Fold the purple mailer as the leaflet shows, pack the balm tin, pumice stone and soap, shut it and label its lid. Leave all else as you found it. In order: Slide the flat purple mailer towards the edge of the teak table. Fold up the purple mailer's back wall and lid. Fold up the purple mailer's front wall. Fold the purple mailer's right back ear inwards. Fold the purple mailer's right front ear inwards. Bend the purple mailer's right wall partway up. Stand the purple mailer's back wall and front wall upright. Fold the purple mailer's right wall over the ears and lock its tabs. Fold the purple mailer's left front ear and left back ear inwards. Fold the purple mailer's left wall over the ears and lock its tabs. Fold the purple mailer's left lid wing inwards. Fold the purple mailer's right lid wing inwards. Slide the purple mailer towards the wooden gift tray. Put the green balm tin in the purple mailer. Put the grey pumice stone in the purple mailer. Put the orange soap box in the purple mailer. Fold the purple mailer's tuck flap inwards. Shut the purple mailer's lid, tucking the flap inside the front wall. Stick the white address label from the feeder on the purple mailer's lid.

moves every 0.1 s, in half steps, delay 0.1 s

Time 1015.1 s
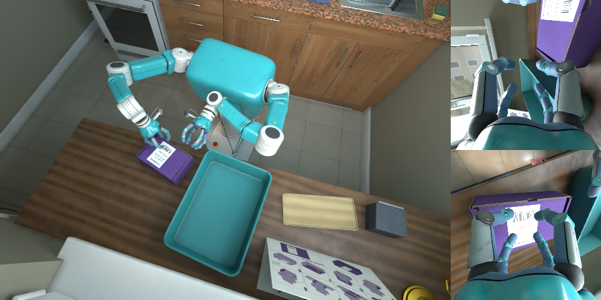C565 R427715365533593481519474405051t500464623i529500623m500529623r466500623e378689436 L462706357450526418449568553050t500531623i531500624m500468623r468500623e541688351

R441454566
R438458567t500502500
R441462561
R465476538
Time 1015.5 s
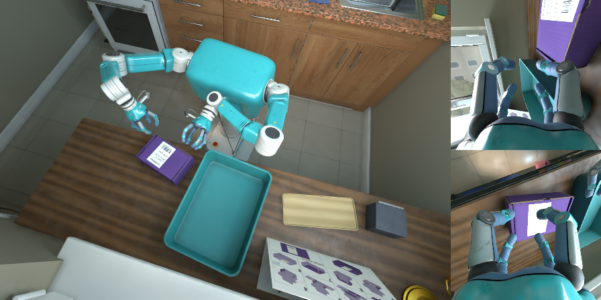C565 R413704379533593481519474405050t500468623i531500623m500531623r468500623e370686452 L462707357450527418449568553050t500531623i531500624m500468623r468500623e541688351

R491490513
hold
hold
L513460493
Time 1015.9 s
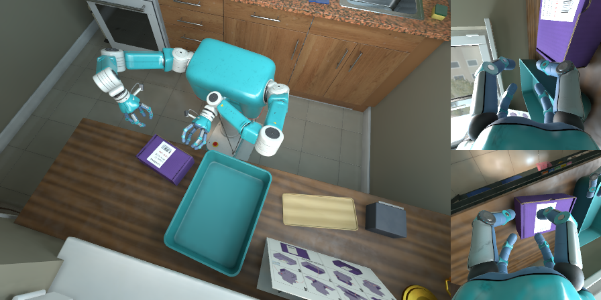C565 R410703382533593481519474405050t500468623i531500623m500531623r468500623e370686453 L462707357450527418449568553050t500531623i531500624m500468623r468500623e541688351

L524424486
L530410482e551458503
Re501494503 L527416485e546460507
L518446492
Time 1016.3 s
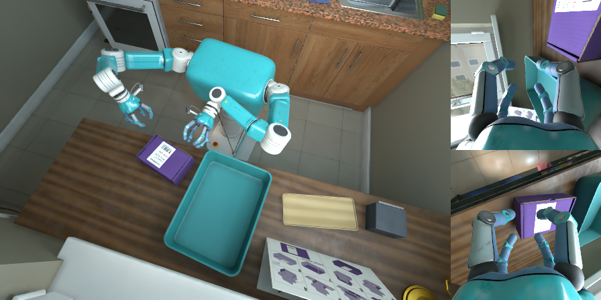C565 R410703382533593481519474405050t500468623i531500623m500531623r468500623e370686453 L466694355450527418449568553050t500531623i531500624m500468623r468500623e548683352

hold
hold
L500498500
hold
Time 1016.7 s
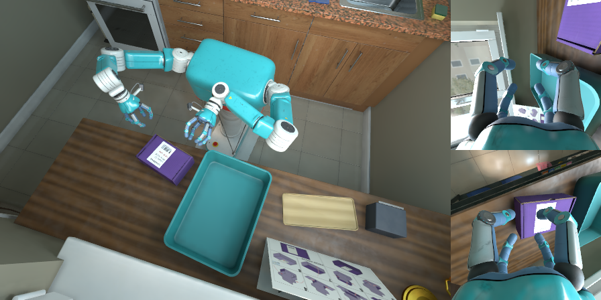C565 R410703382533593481519474405050t500468623i531500623m500531623r468500623e370685454 L468688353450527418449568553050t500531623i531500624m500468623r468500623e551680352

hold
hold
hold
hold
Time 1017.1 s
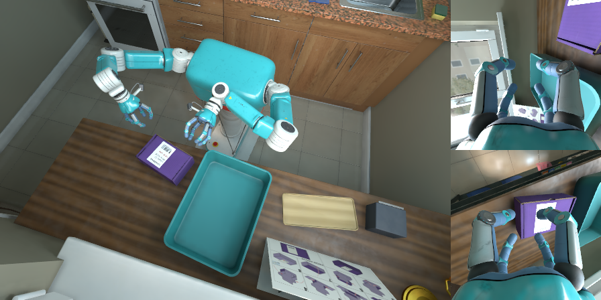C565 R410703382533593481519474405050t500468623i531500623m500531623r468500623e370685454 L468688353450527418449568553050t500531623i531500624m500468623r468500623e551680352

hold
hold
hold
hold
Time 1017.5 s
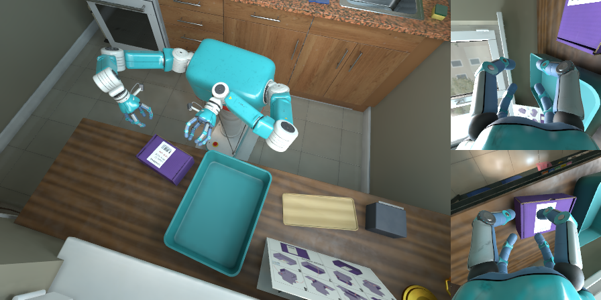C565 R410703382533593481519474405050t500468623i531500623m500531623r468500623e370685454 L468688353450527418449568553050t500531623i531500624m500468623r468500623e551680352

done
